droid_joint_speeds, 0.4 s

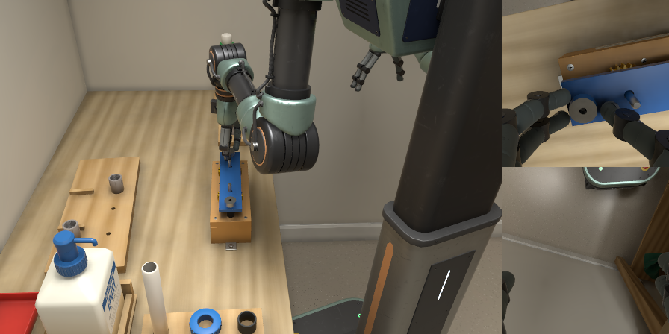R joints -1 -7 115 -7 -114 -93, 395 -212 188, 0 0 -100, 0 100 0, 126, tips 0 -75 146, 12 74 147, -12 74 147. L joints -18 8 117 8 -99 -30, 319 266 116, 0 0 -100, -83 56 0, 27, tips 0 23 146, 12 -21 146, -12 -22 146. Torso joints 872. Base. Camera -568 579 751, 74 -31 -59, -38 -93 1

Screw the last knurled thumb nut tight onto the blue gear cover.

[0.00, 0.00, 0.00, 0.00, 0.00, 0.00, 0.00, 0.000, 0.000, 0.000, 0.000, 0.000, 0.000, 0.000, 0.000, 0.000, 0.00, -0.01, 0.00, -0.01, -0.01, 2.09, 0.78, 0.000, 0.000, 0.000, 0.000, 0.000, 0.000, 0.000, 0.000, 0.000, 0.000, 0.000, 0.000, 0.000]
